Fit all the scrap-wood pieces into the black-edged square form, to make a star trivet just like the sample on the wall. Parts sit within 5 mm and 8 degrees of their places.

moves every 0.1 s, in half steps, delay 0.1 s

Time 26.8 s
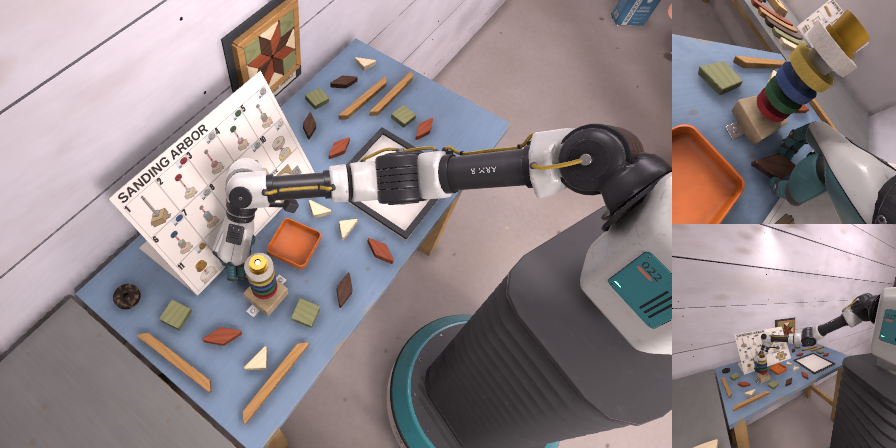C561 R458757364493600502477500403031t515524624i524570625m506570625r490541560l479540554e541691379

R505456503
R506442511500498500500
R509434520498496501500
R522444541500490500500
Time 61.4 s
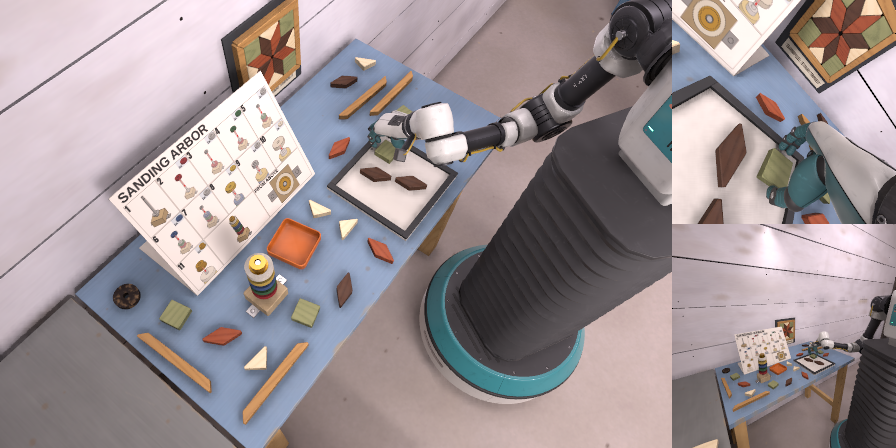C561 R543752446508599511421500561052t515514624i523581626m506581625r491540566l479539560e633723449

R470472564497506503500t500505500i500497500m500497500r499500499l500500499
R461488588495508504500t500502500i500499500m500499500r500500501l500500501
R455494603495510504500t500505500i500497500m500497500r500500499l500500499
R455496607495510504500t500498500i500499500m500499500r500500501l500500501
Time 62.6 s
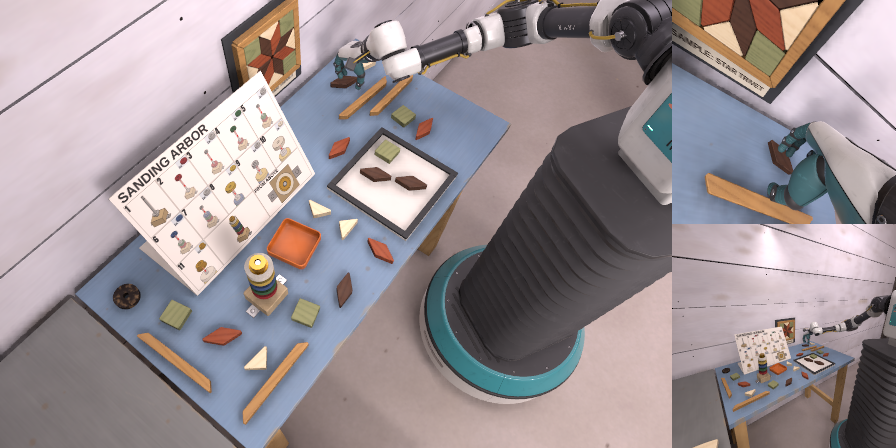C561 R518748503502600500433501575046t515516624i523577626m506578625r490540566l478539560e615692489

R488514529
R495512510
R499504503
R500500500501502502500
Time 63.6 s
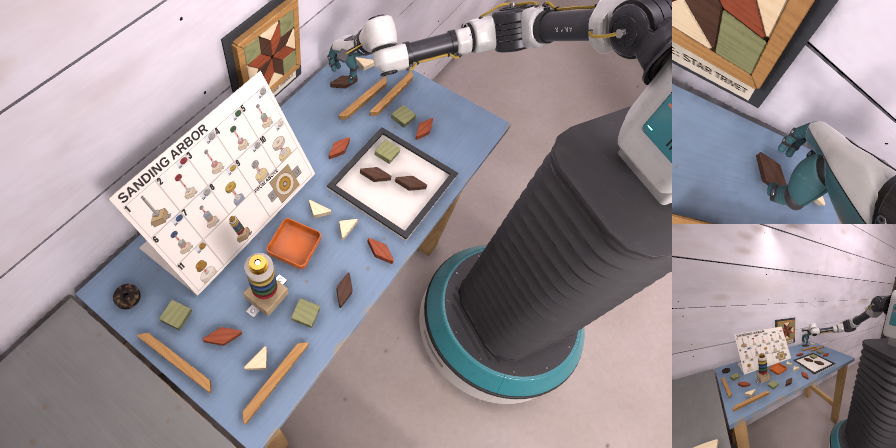C561 R516752509500600500435500576046t515516624i523577626m506578625r490540566l478539560e614693487

R503518497t500504500i500497500m500496500
R503526497t500505500m500498500l501500499
R501526497i500495500m500496500l501500500
R501520497t500504500i500495500m500495500
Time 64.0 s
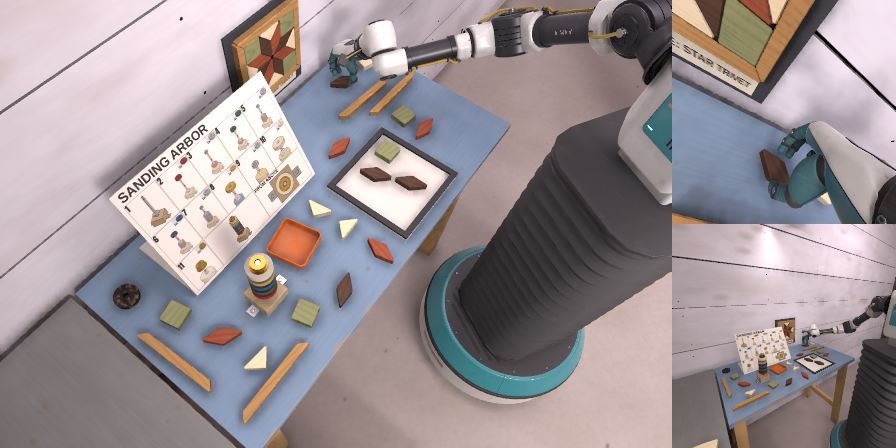C561 R516757508500600500435500576039t515520624i523574626m506575625r490540566l479539559e613697484

R502512499t500504500i500495500
R502504499t500502500i500498500m500499500
Rt500506499i500497499m500498499r500500498l500500498
Rr500500497
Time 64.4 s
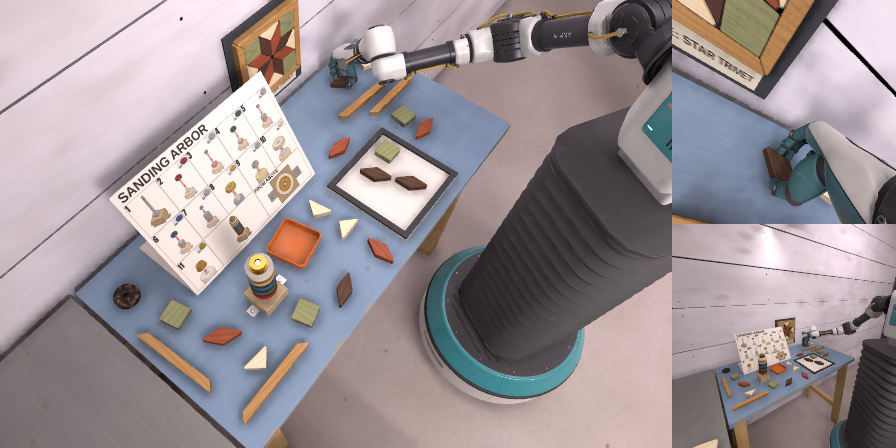C561 R516759508500600500435500576033t515523624i523570625m506571625r490540565l479539559e613698482

Rt500506499i500496499r500500497l500500497
Rm500498500r500500497
Rr500500497l501500498
Rt501505499l500501498
hold
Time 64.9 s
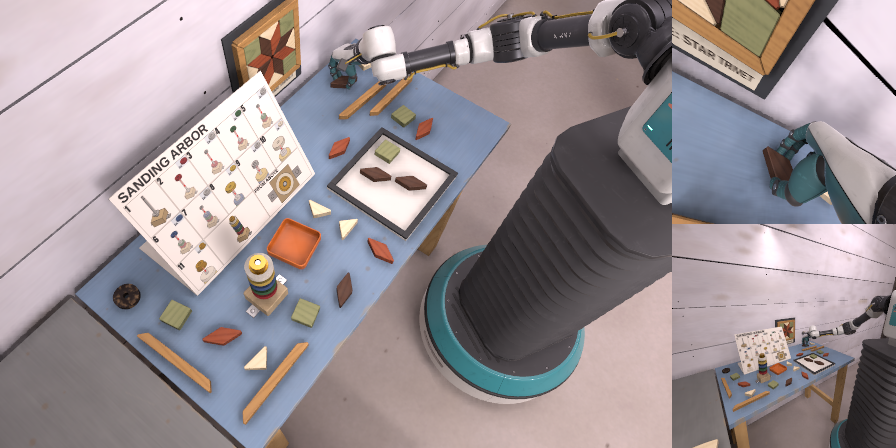C561 R516759508500600500435500576031t515524624i524570625m506571625r490540560l479540555e613698482

Rr500501499l500501499
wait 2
R501484497
R501470497
R503454495500498500500
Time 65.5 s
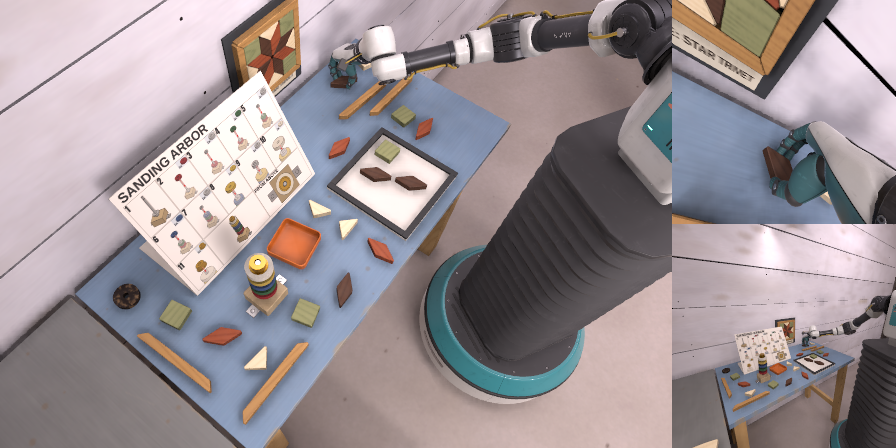C561 R516757508500600500435500576031t515524624i524570625m506571625r490541560l479540554e613697484

R507446489500496500500
R515446474500490500500
R524454457500482500500
R532468435500474500500
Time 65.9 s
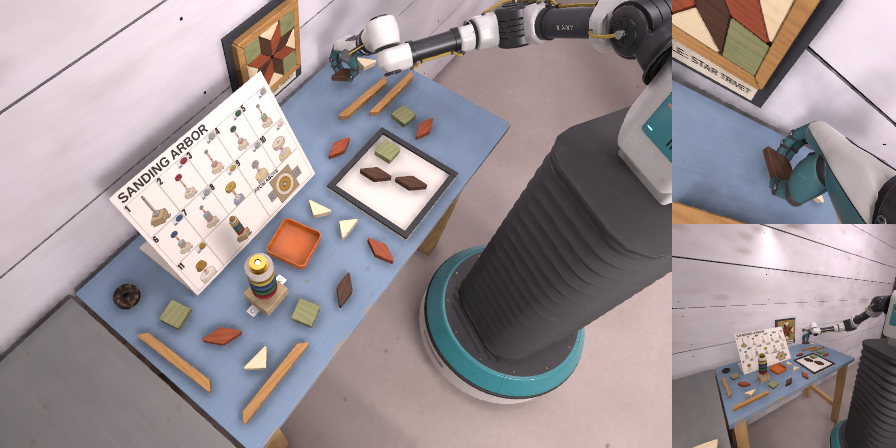C561 R517748505499600500432499573031t515524624i524570625m506571625r490541560l479540554e617688493

R540480416499468498500
R546490403499464498500
R549496398499460498500
R549498398499460498500
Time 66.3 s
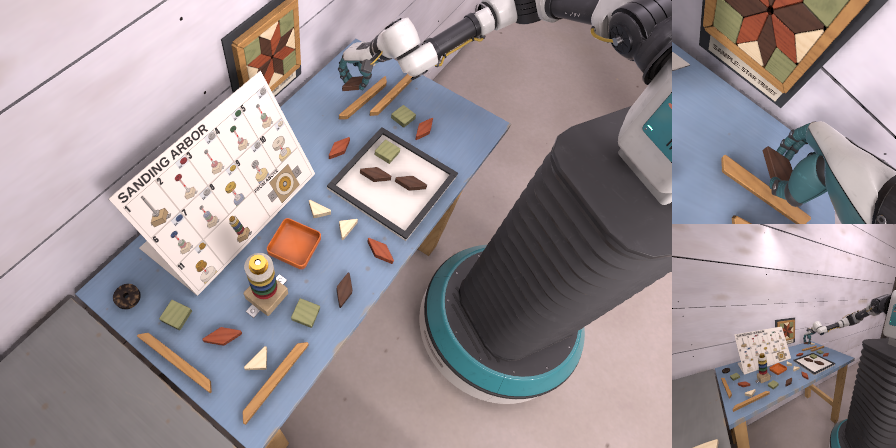C561 R525745489500600501417499556031t515524624i524570625m506571625r490541560l479540554e622677501

R548498396497460499500
R547498399498462501500
R546498401498462501500
R546498401500462500500
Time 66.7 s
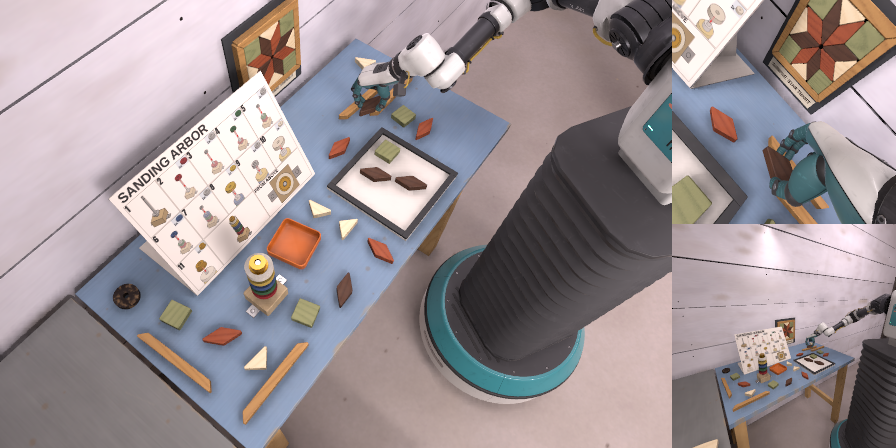C561 R535745469500600500405500532031t515524624i524570625m506571625r490541560l479540554e627678502

R545498404500462500500
R539498412500466500500
R535500419499470498500
R533502426499472498500
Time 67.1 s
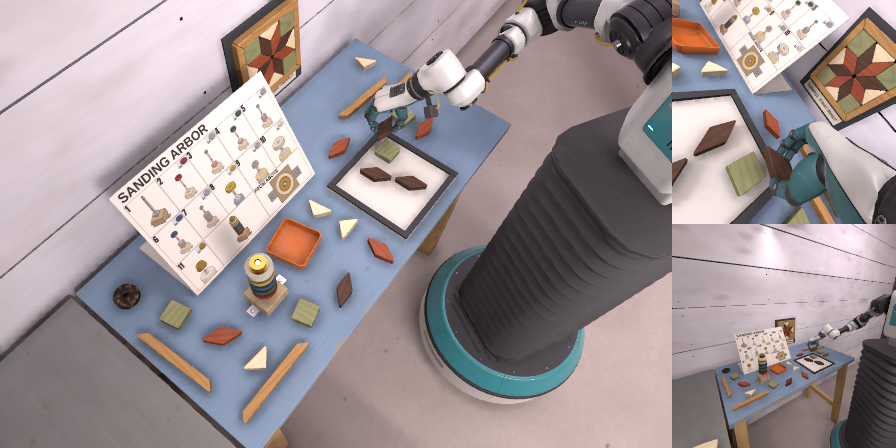C561 R543745451499600500400499508031t515524624i524570625m506571625r490541560l479540554e636694493

R530506431500474500500
R526510443500478500500
R521512453498482501500
R513512469498488501500
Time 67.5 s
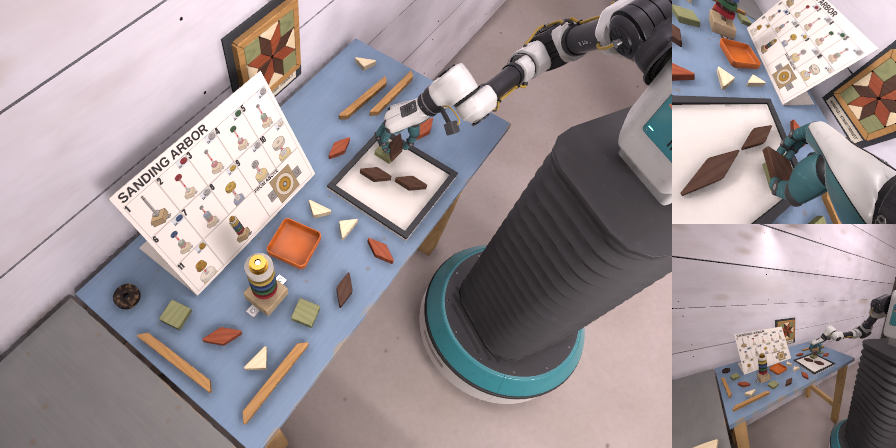C561 R549747438500600500400500491031t515524624i524570625m506571625r490541560l479540554e643707481

R507512481500494500500
R503508491
hold
hold
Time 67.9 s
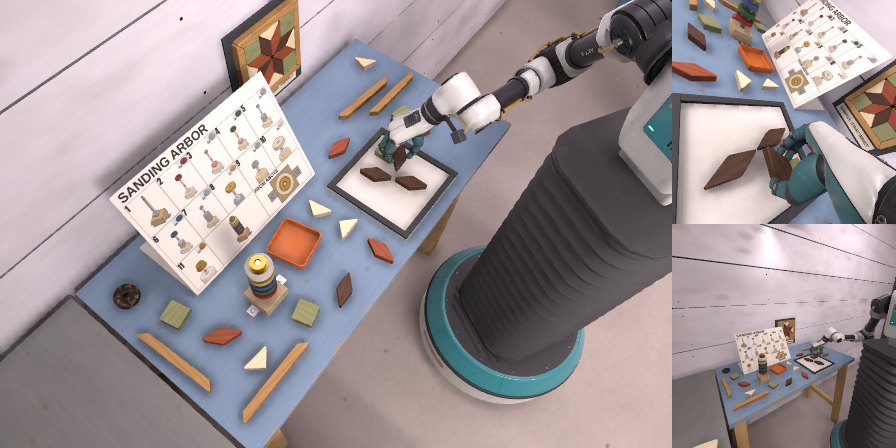C561 R551749435500600500401500487031t515524624i524570625m506571625r490541560l479540554e645710477

R499500498
hold
hold
hold
R499502498500502500500
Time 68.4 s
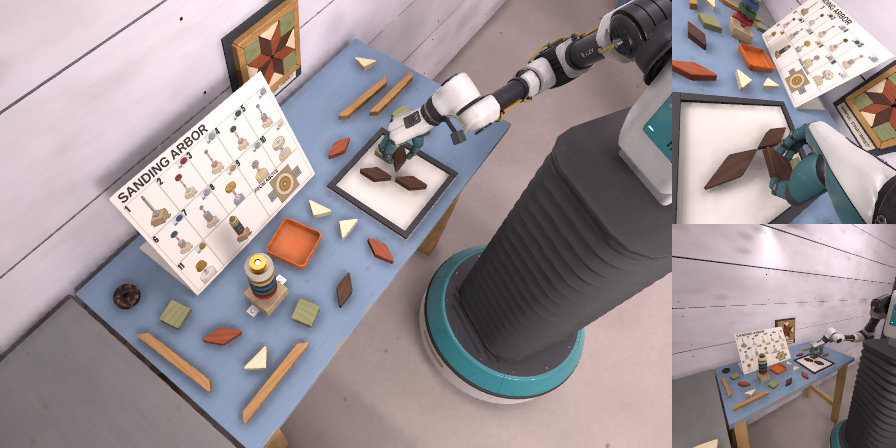C561 R551749435500600500401500487031t515524624i524570625m506571625r490541560l479540554e645710477

R497508499500504500500
R497512499
R499512498t502505499m500497499r499501499l500500499
R499510498
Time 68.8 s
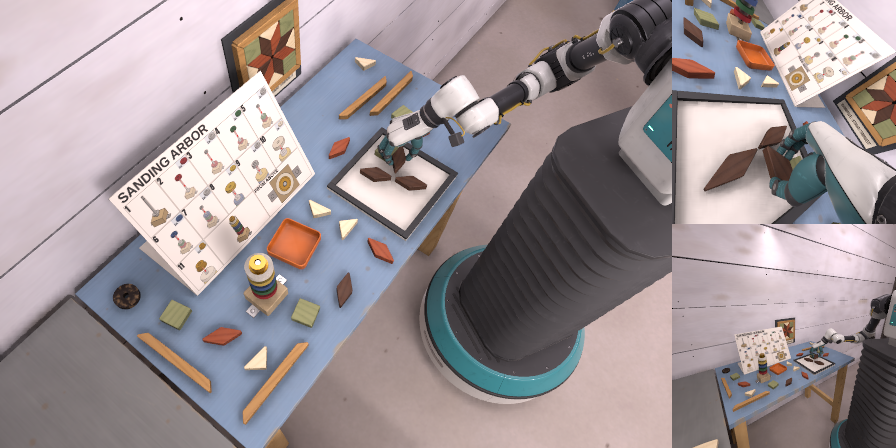C561 R550752435500600500401500488031t516523624i524570625m506570625r490541559l479540554e646712475

R499510498
R499514498
R499518498
R501516496
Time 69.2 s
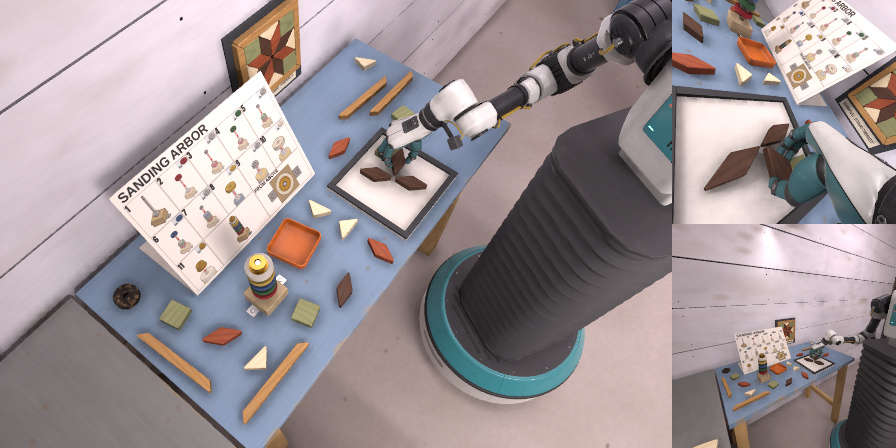C561 R550755435500600500401500488031t517523624i524570625m506570625r490542559l478540553e647713473

R501510496t500504500i499498500m500499500
R499504498t500501500i500499500
Rt500499500i500501500m500501500
Rt500497500i500503500m500503500
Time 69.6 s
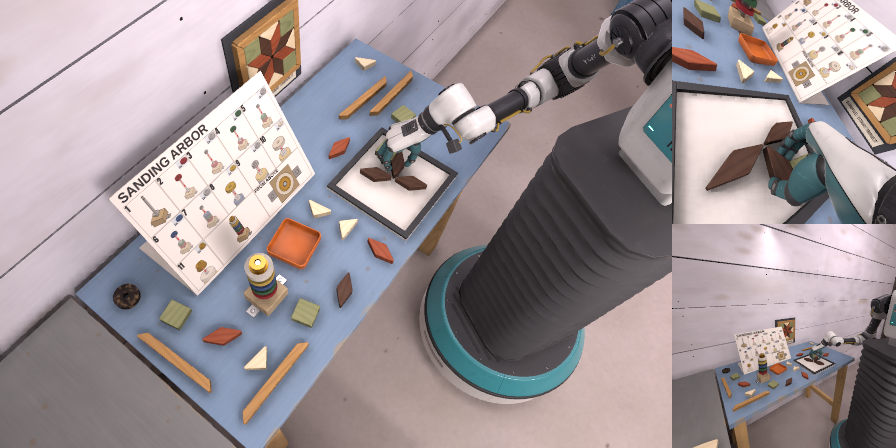C561 R550757435500600500401500488033t516522625i524570625m506570625r490542559l478540553e647714472

Rm500503500
Ri500502500
Rt499499500i500501500m500501500r500500502l500500502
Ri500501500m500501500
Ri500501500
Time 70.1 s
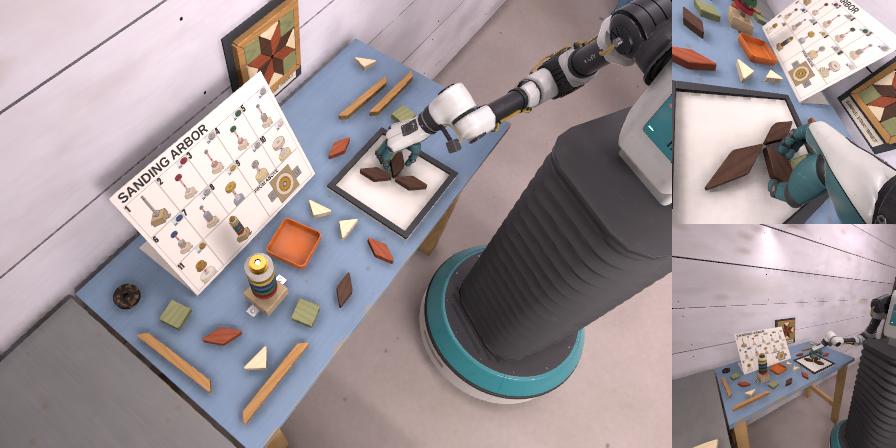C561 R550757435500600500401500488039t516520625i524574625m506574625r490542561l478540555e647714472

Rr500500502l500500502
hold
Rr500500502
Rr500500502l501500502
Rr500500502
R501492497
R501480497r500499501l500499501
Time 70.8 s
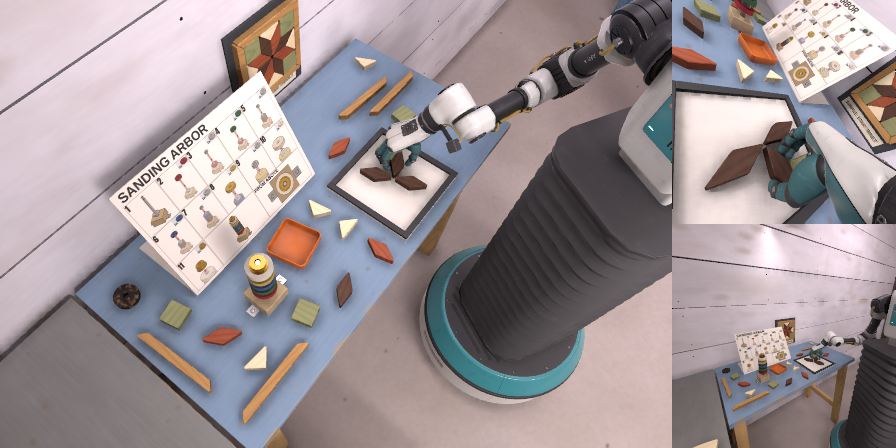C561 R550756435500600500401500488039t516520625i524574625m506574625r490542564l478540558e647714472

R496464499500502500500t499496500i500504500m500504500r500499501
R486452502500504500500
R463454510500512500500r500499501l501500501
R435470519500522500500t500499500
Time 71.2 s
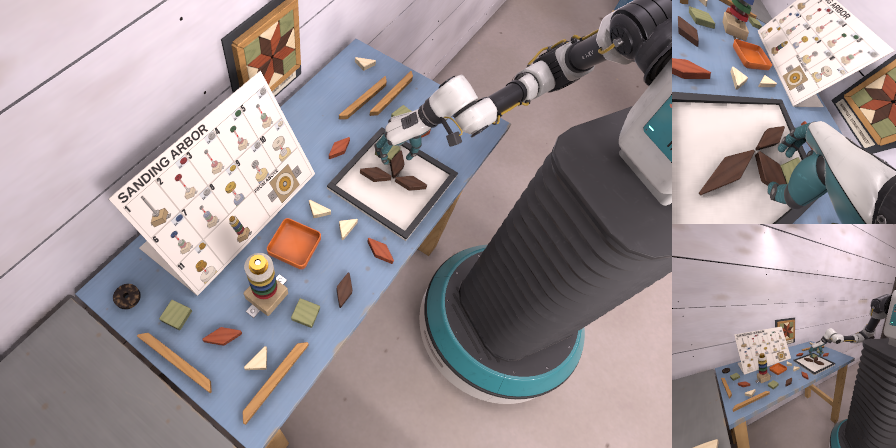C561 R547749437499600500400499492046t515516625i524578625m506578625r490540565l478539559e642711476

R412486528499530498500
R399494533500534500500
R400498534502534499500
R404502533502534499500
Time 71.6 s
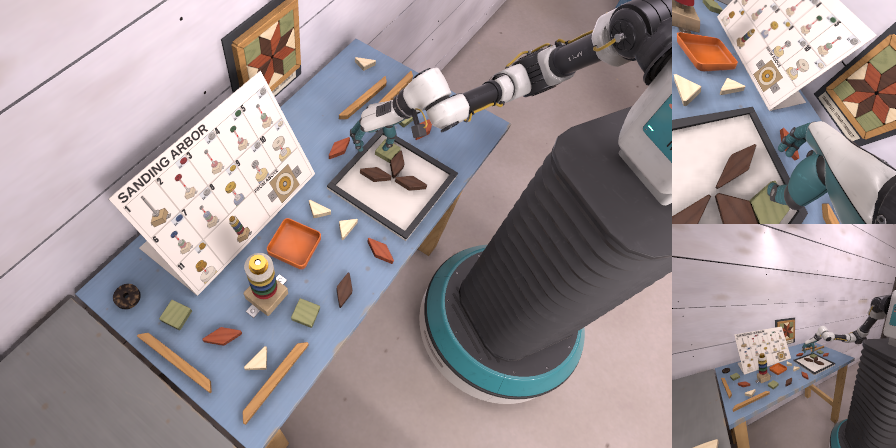C561 R529747443500600499401500514047t515516625i524578625m506578625r490540566l479539560e627714469

R414506528503530501500
R433512521501522502500
R456514514501516502500
R475514508501510502500
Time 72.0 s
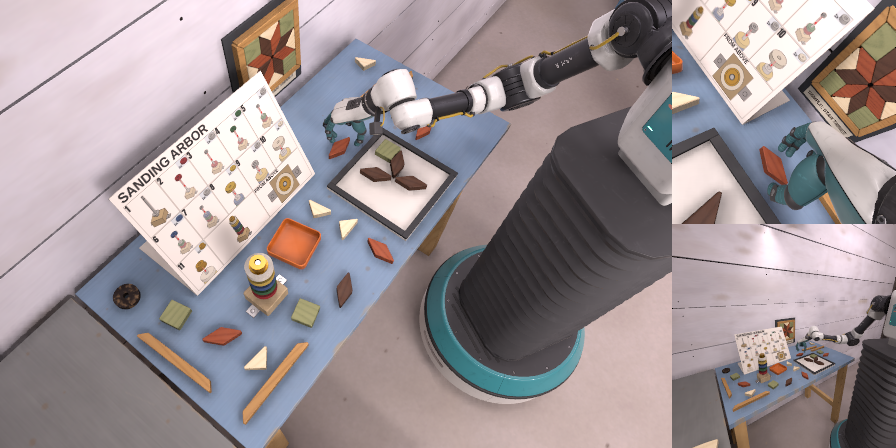C561 R514750448501600499405501530047t515516625i524578625m506578625r490540566l479539560e615714460

R489510504
hold
R500498500
hold
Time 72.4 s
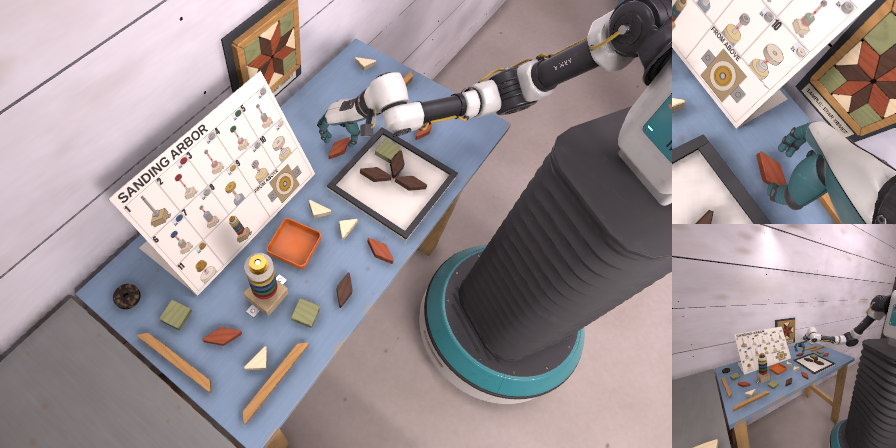C561 R513752449500600499405500532047t515516625i524578625m506578625r490540566l479539560e614715458

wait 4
R501508497500502500500
R504518499t500504500i500496500m500496500
R504526499t500505500i500498500m500498500r500500499l500500499
R502528499t500505500i500496500m500496500r500501500
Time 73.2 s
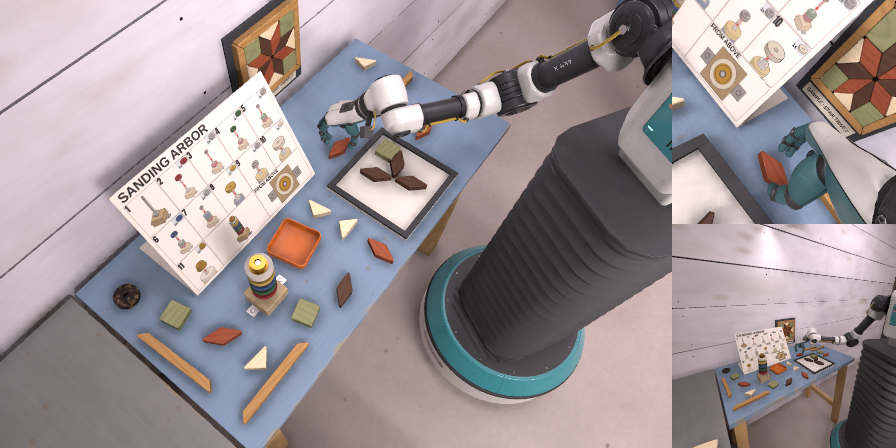C561 R513754449500600500406500533043t515518625i524576625m506576625r490540566l479539560e615715457

R501522497t500505500i500495500m500495500
R501512497t500504500i500495500r500500501
Rt500501500i500499500m500499500
R502500499t500506498i500497499m500498499r500500498l501500499
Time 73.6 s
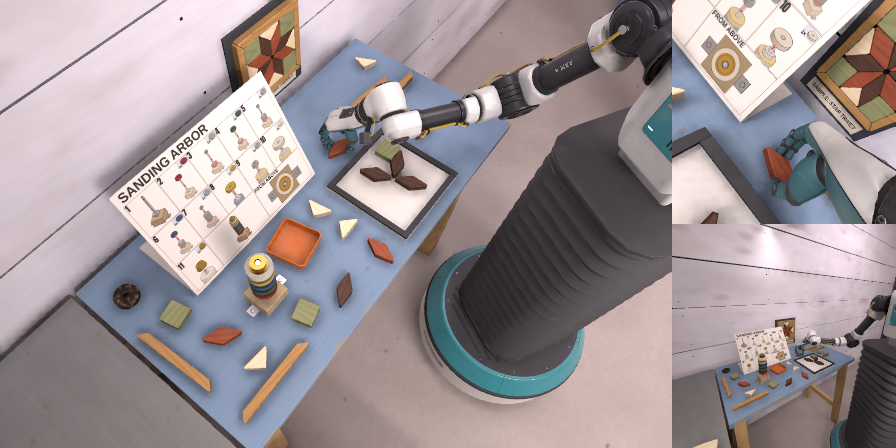C561 R513758449500600499406500533033t515523625i524571626m506571625r490540566l478539559e615716455

Rr500500497l501500497
Rt500506499r500500497
Rm500498500r500500497l500500498
Rt501505500r500500497l500500498
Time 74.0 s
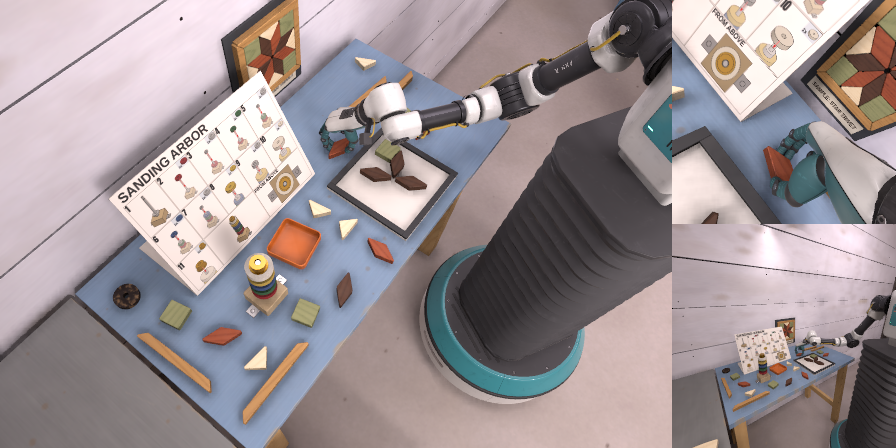C561 R513759449500600499406500533032t515524624i524571625m506571625r490540563l479539556e616716455

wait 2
Rr500501498l500501499
hold
R502494499
R502484499
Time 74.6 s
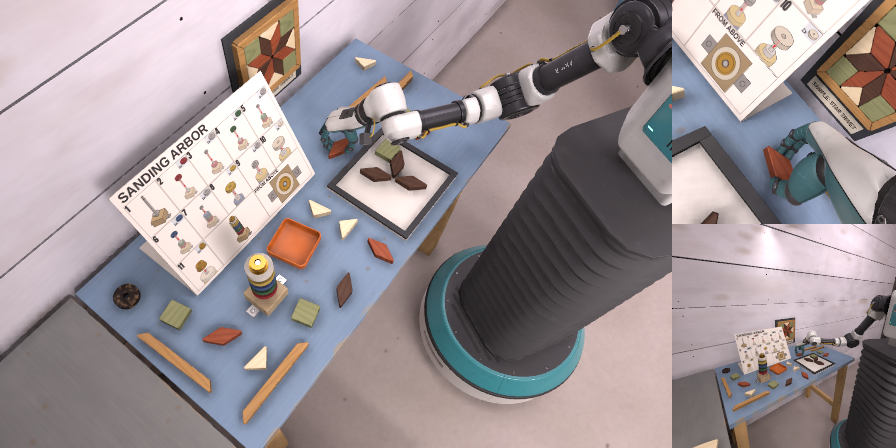C561 R513759449500600499406500533032t515524624i524571625m506571625r490541559l478541554e616716456

R501468497
R503448497502496499500
R507436496500492500500
R518444490500480500500
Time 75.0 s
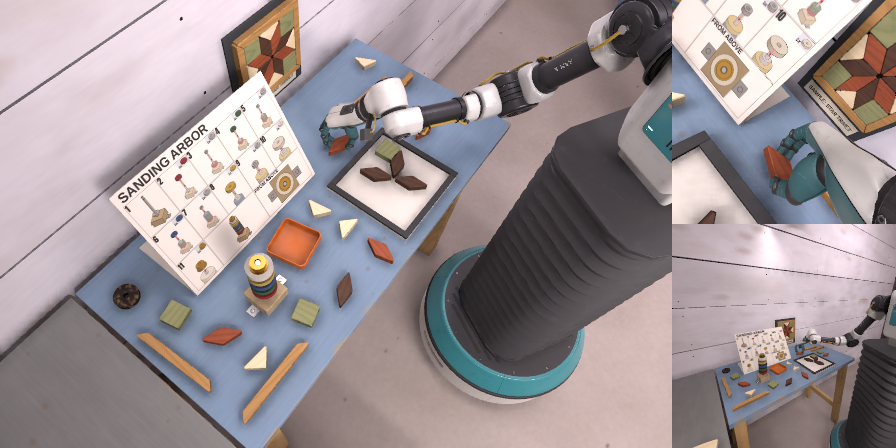C561 R513752449500600500405500531032t515524625i524571625m506571625r490541559l478541554e615714459

R527458487500470500500
R532478483500464500500
R534488481500460500500
R534496481500460500500
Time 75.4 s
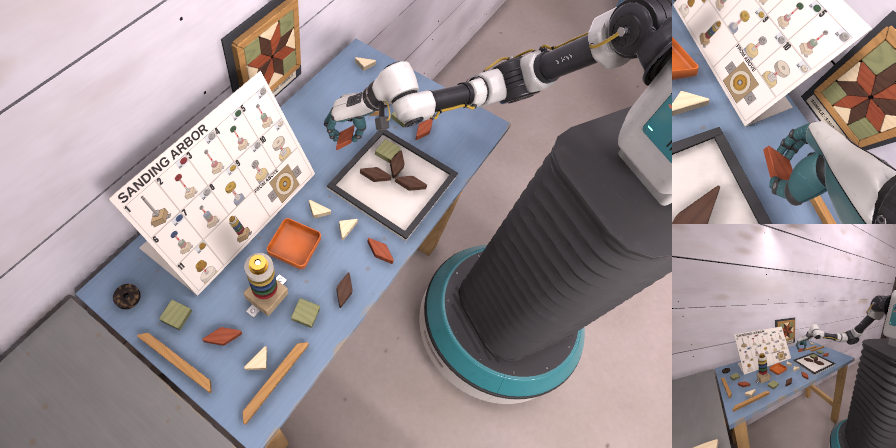C561 R518745446500600500401500511032t515524625i524571625m506571625r490541559l478541554e619711468

R534496481500460500500
R534498483500460500500
R534498483497458499500
R534496483497460499500
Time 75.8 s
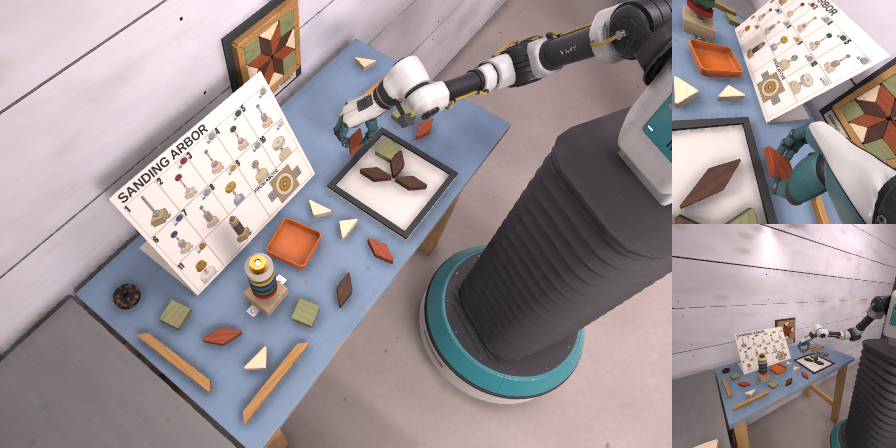C561 R525745443500600501401500483032t515524625i524571625m506571625r490541559l478541554e623706478

R534496481500460500500
R534498481500460500500
R532498481500460500500
R532496481500460500500
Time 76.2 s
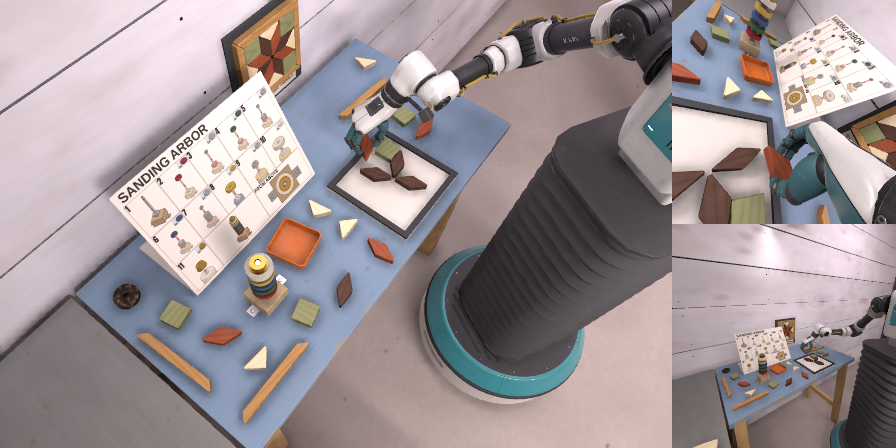C561 R532745439500600500410500456032t515524625i524571625m506571625r490541559l478541554e625699487

R534496481500460500500
R534500481499460498500
R532502481497460499500
R529508484497466499500
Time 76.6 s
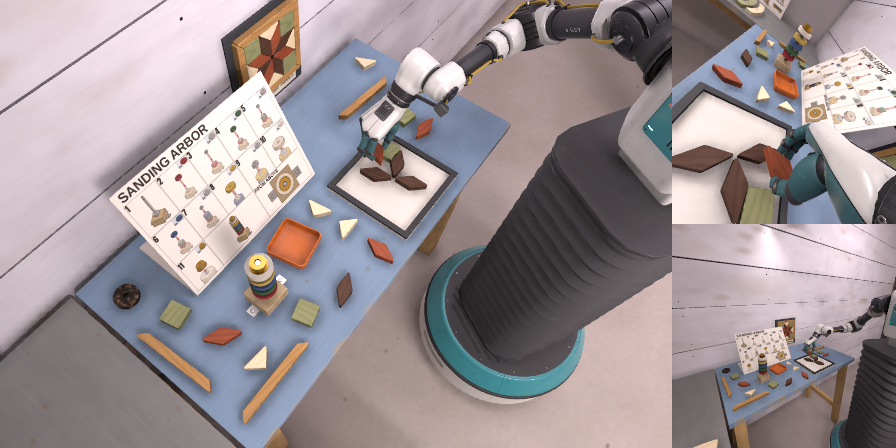C561 R538745436500600500426500433032t515524625i524571625m506571625r490541559l478541554e625692493

R522512489500474500500
R514516491500484500500
R508514493500490500500
R503508495
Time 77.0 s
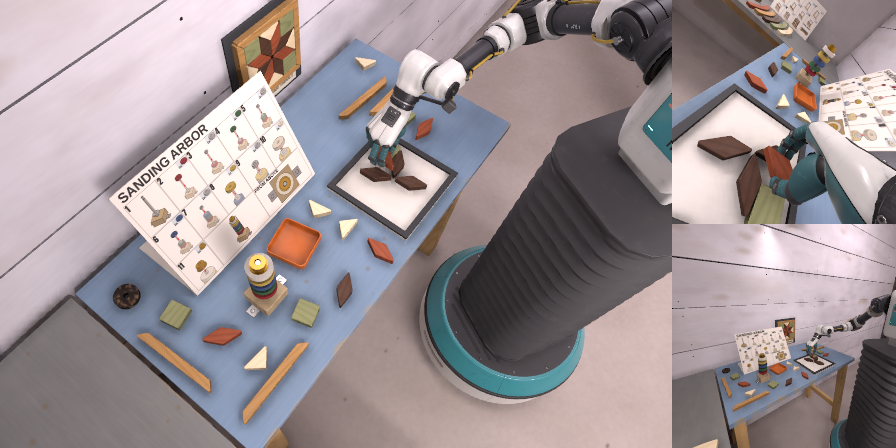C561 R542748434500600500438500422032t515524625i524571625m506571625r490541559l478541554e625693492

R501502497
hold
hold
hold
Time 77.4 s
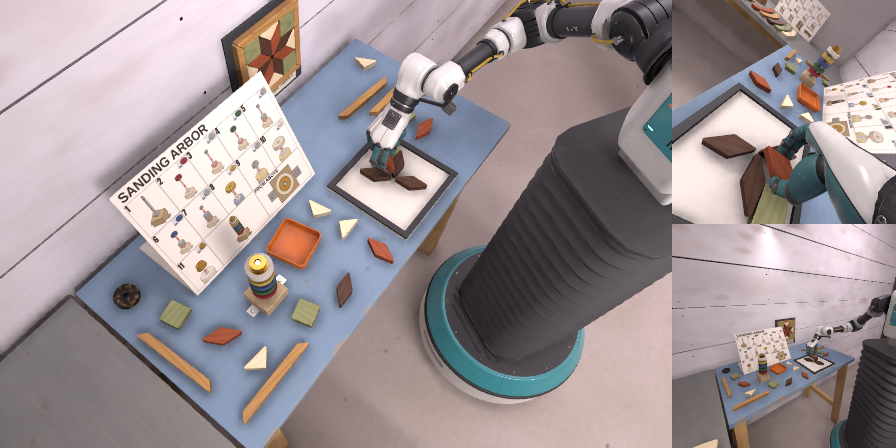C561 R542749434500600500439500421032t515524625i524571625m506571625r490541559l478541554e626693492

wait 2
R500502500500498500500
R499508503500496500500
R500510500
R499510498
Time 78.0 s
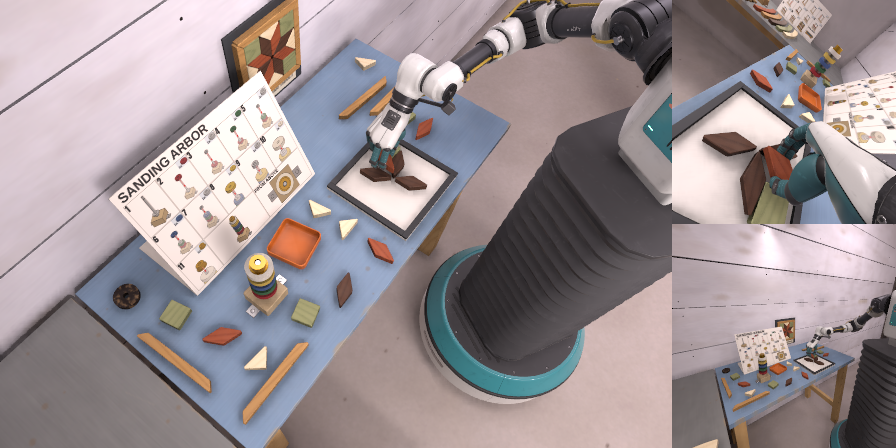C561 R542751434500600500440500420032t515524625i524571625m506571625r490541559l478541554e626694491

R501510497
R501510497t500503499i500498500r500501500
R501506497t500501500i500499500m500499500r500501500
Rt500499500i500501500m500501500r500499500
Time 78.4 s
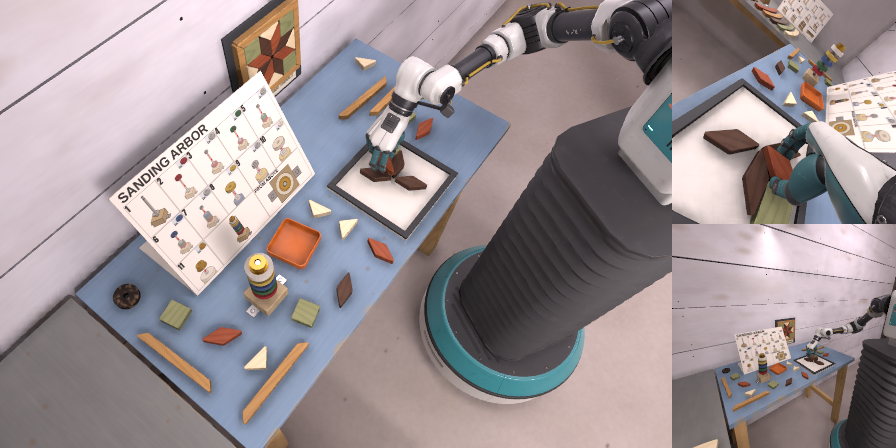C561 R542753434500600500440500420032t515524624i524571625m506571625r490542559l478541554e626696490

Rt500497500i500503500m500504500r500499500
Rt500497500i500504500
Rt500496500i500502500m500501500r500500501l500500501
Rt500498500r500500502l500500502
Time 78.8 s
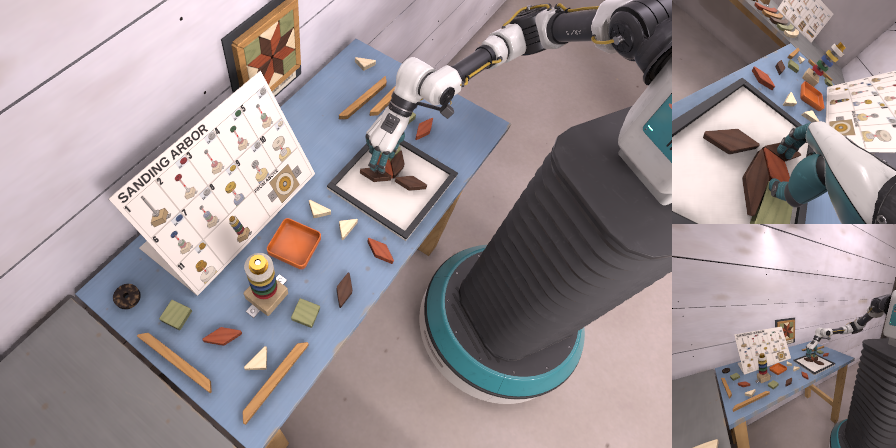C561 R542753434500600500440500420039t515520625i524575625m506575625r490541560l478541554e626696490

hold
Rr500500502l500500502
Rm500501500r500500502
Rr500500502l500500502
Rr500500502
R499490498r500500502
R499478498r500500502
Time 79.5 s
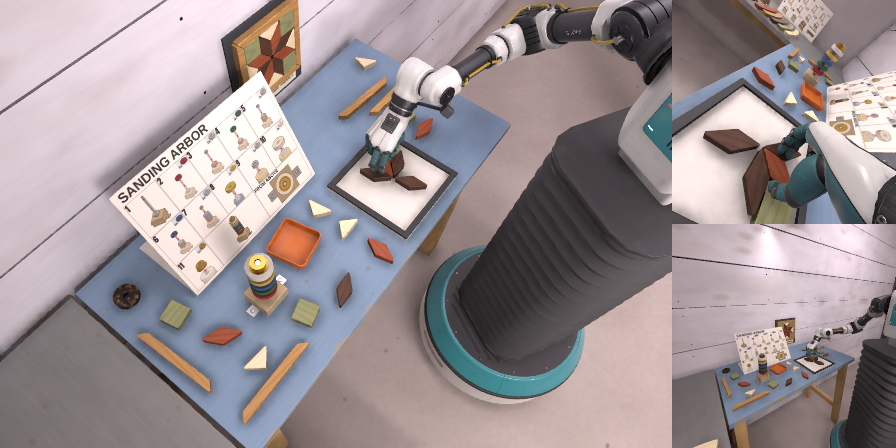C561 R542753434500600500440500420040t515519625i524574625m506575625r490540564l478540558e626696490

R499460498t500489500i500511500m500510500r500500502l501499502
R497444497
R488426495m500508500l501499501
R479410492500502500500
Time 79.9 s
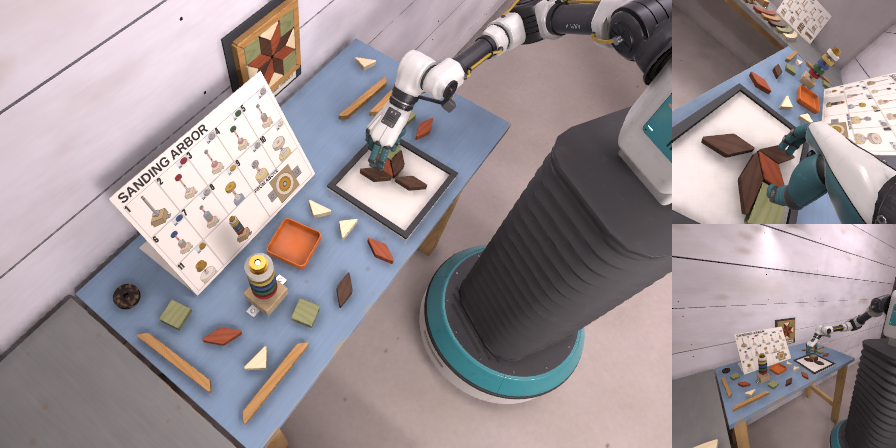C561 R541745434500600500440500420058t515510625i524584625m506584625r490540566l479539560e622686496

R467400490500504500500
R456398487500504500500
R447406486500506500500
R445416486500506500500
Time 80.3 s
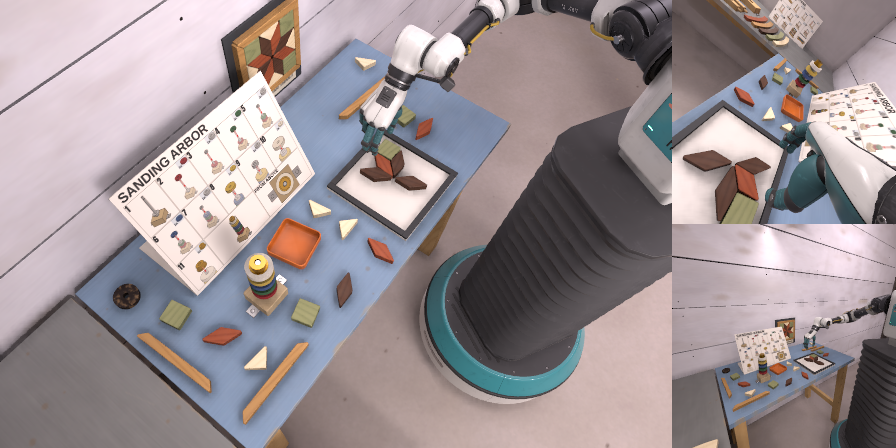C561 R534726433500600500438500421062t515509625i524585625m506585625r490540566l479539560e613676498

R444426484500506500500
R444434484500506500500
R439434482500508500500
R435434481502510499500
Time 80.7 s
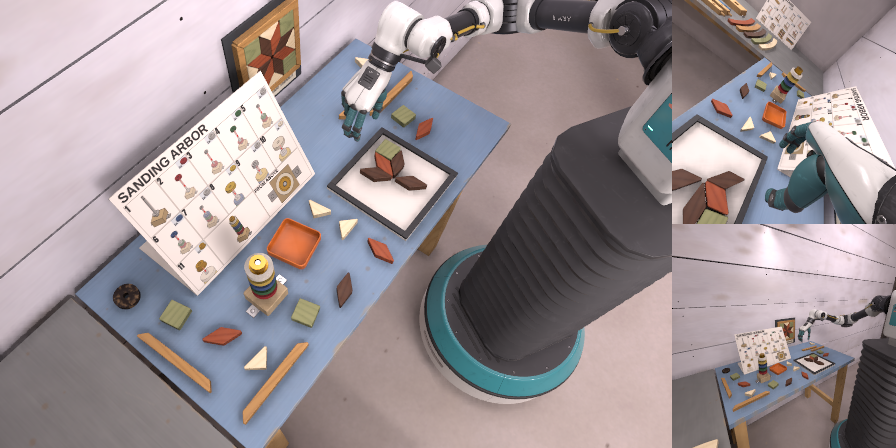C561 R523712430500600499435499424062t515509625i524585625m506585625r490540566l479539560e602688484

R433436480502510499500
R429438477500512500500
R428440473501516502500
R429444468503520501500
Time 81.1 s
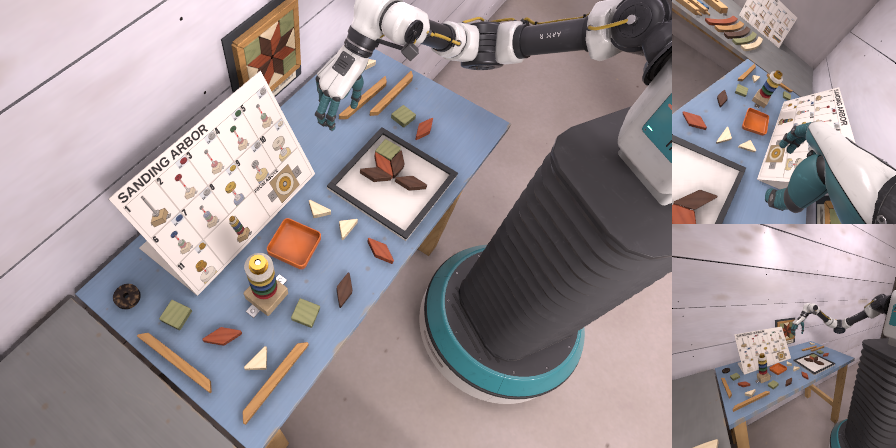C561 R508699426501600499429500430062t515509625i524585625m506585625r490540566l479539560e587693462

R453454465503526501500
R495472466501532502500
R538488475501532502500
R571496486501526502500
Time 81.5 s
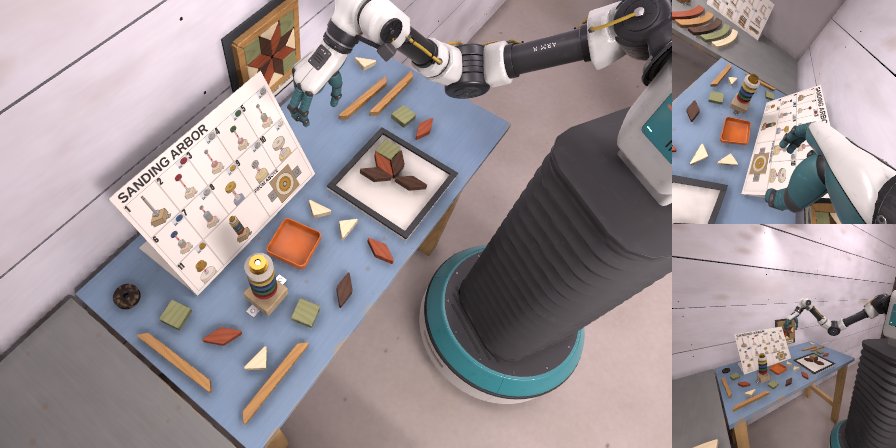C561 R502692420500600499417500444062t515509625i524585625m506585625r490540566l479539560e582694448

R587498491500520500500
R593498495500516500500
R597498496502514499500
R602498497501512497500
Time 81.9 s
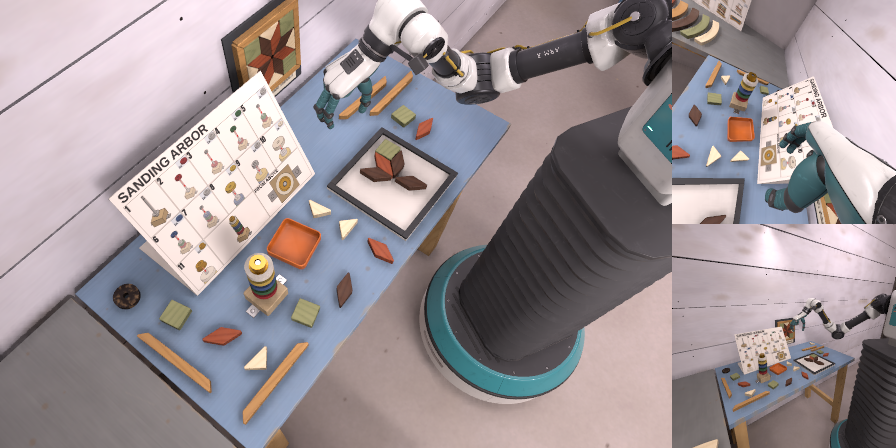C561 R518692418499600500410499456062t515509625i524585625m506585625r490540566l479539560e591701454

R602498497499510498500
R594498499499510498500
R580498500
R560498497501504497500
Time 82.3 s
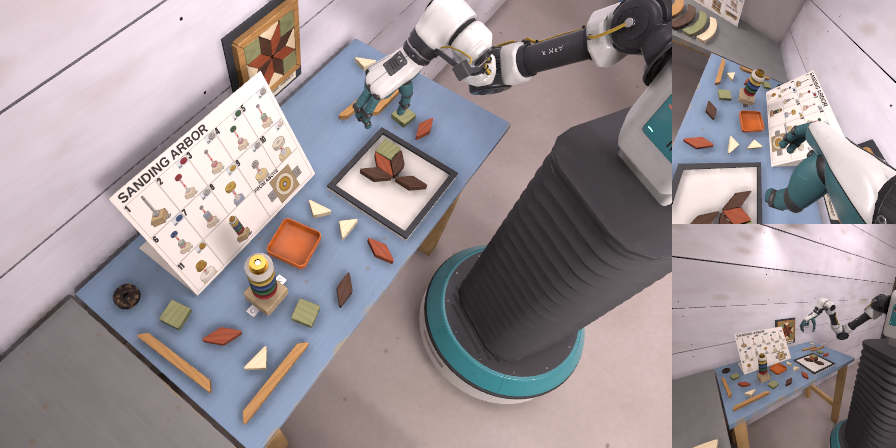C561 R537692418499600500407499464062t515509625i524585625m506585625r490540566l479539560e600703466

R537498497
R517498494
R504498494500500500500
hold
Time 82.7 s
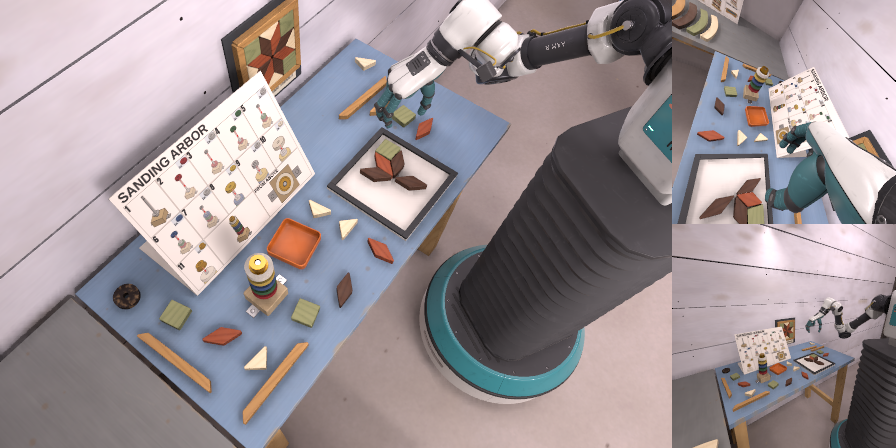C561 R544692419500600500406500465062t515509625i524585625m506585625r490540566l479539560e602702469

hold
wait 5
B501501500
B505503498
B511507496
